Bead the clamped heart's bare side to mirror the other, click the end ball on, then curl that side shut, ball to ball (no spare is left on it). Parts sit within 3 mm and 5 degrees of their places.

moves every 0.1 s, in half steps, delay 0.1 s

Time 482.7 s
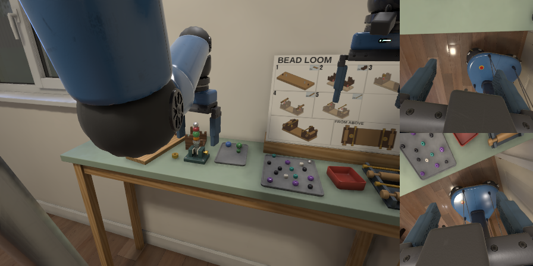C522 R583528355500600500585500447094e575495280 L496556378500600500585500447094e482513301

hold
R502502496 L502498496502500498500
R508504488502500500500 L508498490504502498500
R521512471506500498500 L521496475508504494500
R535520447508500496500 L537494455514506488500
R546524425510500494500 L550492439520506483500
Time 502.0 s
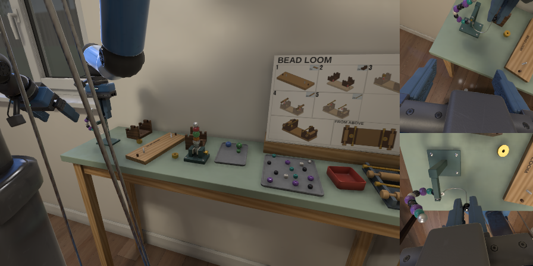C522 R406561448500600499599500487012e453503384 L388549411507573568599500489094e363506294

hold
R500498500
R500492500
R504482500
R517464498
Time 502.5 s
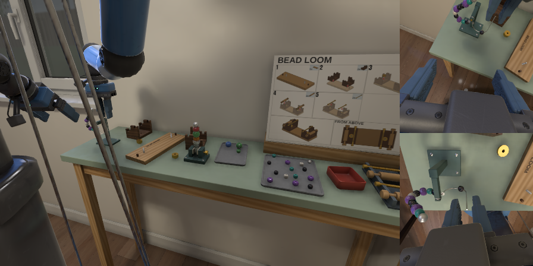C522 R406560448500600500599500487021e453503384 L388549411507573568599500489094e363506294

R536454495
R569468495
R597488492
R609500490500500500500
R609500490
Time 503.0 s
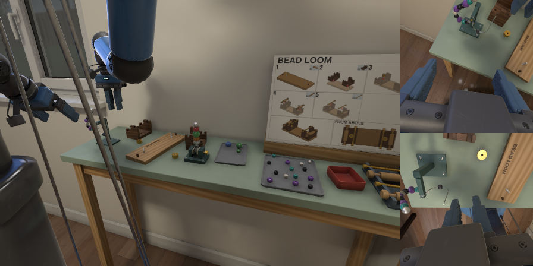C522 R423552447500600500599500487021e464509377 L388549411507573568599500489094e363506294

R609500490
R609500490
R609500490
R607500491
R608500488500502500500
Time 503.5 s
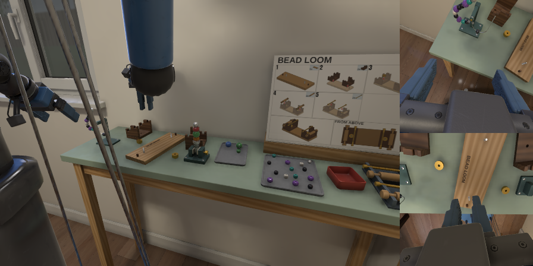C522 R456552444499600500599500487021e475513368 L388549411507573568599500489094e363506293

R609498485
R608498484
R606500480
R606500478
R605500474501502497500
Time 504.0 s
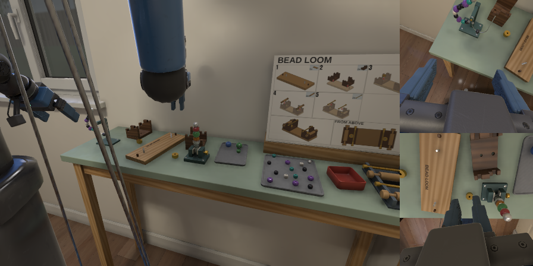C522 R483552439499600500599501486021e482515362 L388549411507573568599500489094e363506294

R606500471
R605500468
R602502462
R601502460
R601500456
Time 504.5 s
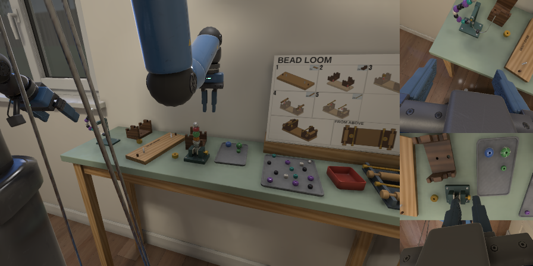C522 R512552430499600500599501485021e486515357 L388549411507573568599500489094e363506294

R599500452
R596502447
R596502445
R593500444499502498500
R593502444
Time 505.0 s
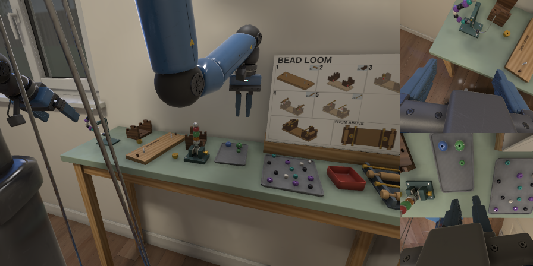C522 R539553415499600501599501485021e490515356 L388549411507573568599500489094e363506294

R595510443
R592520447
R584542453
R572566461
R554584473
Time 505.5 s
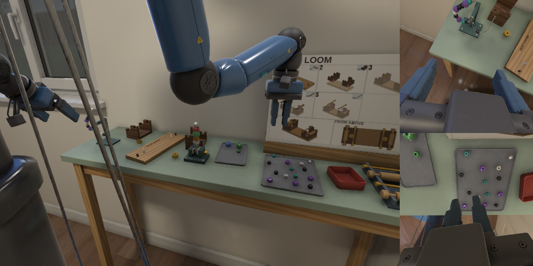C522 R563560401499600501599501484021e498514357 L388549411507573568599500489094e363506293

R535596485
R523590493
R517576498
R511550499
R504524500
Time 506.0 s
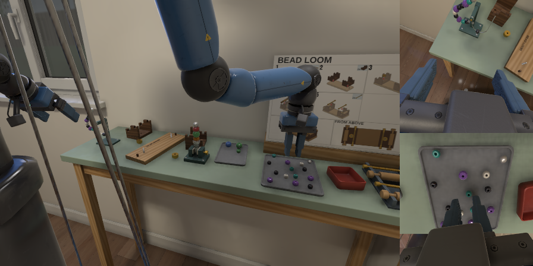C522 R571584397499600500599501484021e503513358 L388549411507573568599500489094e363506293

R503508501
hold
hold
hold
R497512499
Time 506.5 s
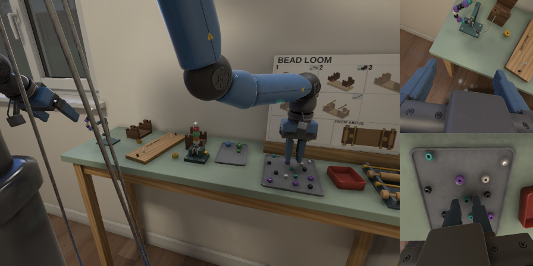C522 R571585397500600500599500484021e503513358 L388549411507573568599500489094e363506294

R496524497
R499526498
R499522498
R500520500
R500518500
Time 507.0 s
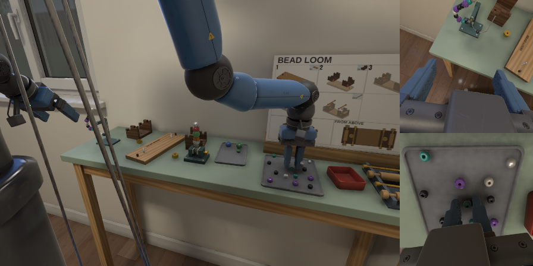C522 R571591397500600500599500484021e504512359 L388549411507573568599500489094e363506294

hold
hold
R500500500500500500479
hold
hold
